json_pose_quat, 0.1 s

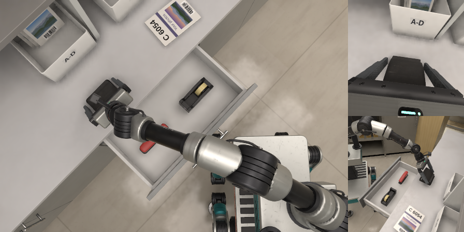R 416 713 941, 45 46 -77, 72 -70 0, 128. Camera 215 457 1917, 12 0 -99, -2 -100 0
{"arm": {"position": [0.416, 0.713, 0.941], "rotation": [0.133, -0.866, -0.365, -0.316], "gripper": 0.128}}

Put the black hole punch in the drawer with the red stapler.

{"arm": {"rotation": [0.134, -0.865, -0.365, -0.316], "gripper": 0.088}}
